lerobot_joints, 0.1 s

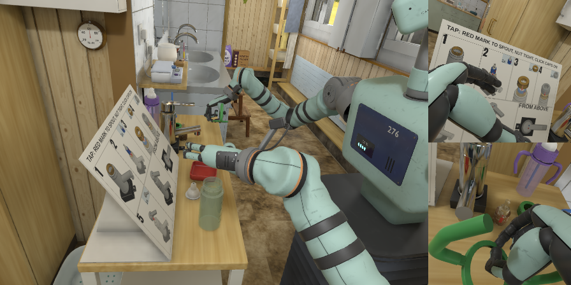R joints 8 48 29 120 93 -114 85, 428 -428 92, 10 42 -90, 85 -50 -14, 0, tips 14 32 91, 16 44 91, 5 37 54. L joints 53 42 -30 118 64 -56 112, 517 -1 236, 2 -94 -33, -100 -2 -1, 76, tips 13 5 104, 18 -84 105, 3 -84 105. Torso joints 229. Base. Camera 610 488 521, -18 -86 -48, -98 16 7
{"right_j1.pos": 7.8, "right_j2.pos": 48.3, "right_j3.pos": 29.1, "right_j4.pos": 119.6, "right_j5.pos": 92.6, "right_j6.pos": -113.7, "right_j7.pos": 85.1, "right_grip.pos": 0, "right_thumb_x.pos": 14.5, "right_thumb_y.pos": 31.6, "right_thumb_z.pos": 90.5, "right_index_x.pos": 15.8, "right_index_y.pos": 44.5, "right_index_z.pos": 91.5, "right_middle_x.pos": 5.4, "right_middle_y.pos": 36.6, "right_middle_z.pos": 53.8, "left_j1.pos": 53.1, "left_j2.pos": 41.7, "left_j3.pos": -29.7, "left_j4.pos": 117.9, "left_j5.pos": 63.5, "left_j6.pos": -56.3, "left_j7.pos": 111.6, "left_grip.pos": 95, "left_thumb_x.pos": 12.9, "left_thumb_y.pos": 5.2, "left_thumb_z.pos": 104.3, "left_index_x.pos": 17.8, "left_index_y.pos": -83.7, "left_index_z.pos": 105.2, "left_middle_x.pos": 3.5, "left_middle_y.pos": -83.9, "left_middle_z.pos": 105.2, "t1.pos": 229.0, "forward.pos": 0.0, "left.pos": 0.0, "turn_left.pos": 0.0}

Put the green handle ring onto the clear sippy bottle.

{"right_j1.pos": 7.7, "right_j2.pos": 49.0, "right_j3.pos": 28.4, "right_j4.pos": 123.4, "right_j5.pos": 101.8, "right_j6.pos": -112.2, "right_j7.pos": 99.3, "right_grip.pos": 1, "right_thumb_x.pos": 15.5, "right_thumb_y.pos": 37.7, "right_thumb_z.pos": 87.5, "right_index_x.pos": 17.0, "right_index_y.pos": 39.2, "right_index_z.pos": 88.7, "right_middle_x.pos": 5.4, "right_middle_y.pos": 37.6, "right_middle_z.pos": 53.1, "left_j1.pos": 54.2, "left_j2.pos": 38.2, "left_j3.pos": -31.9, "left_j4.pos": 115.9, "left_j5.pos": 61.2, "left_j6.pos": -56.8, "left_j7.pos": 111.9, "left_grip.pos": 95, "left_thumb_x.pos": 12.7, "left_thumb_y.pos": 5.2, "left_thumb_z.pos": 104.3, "left_index_x.pos": 17.8, "left_index_y.pos": -84.0, "left_index_z.pos": 105.3, "left_middle_x.pos": 3.5, "left_middle_y.pos": -83.7, "left_middle_z.pos": 105.2, "t1.pos": 229.5, "forward.pos": 0.0, "left.pos": 0.1, "turn_left.pos": 0.0}
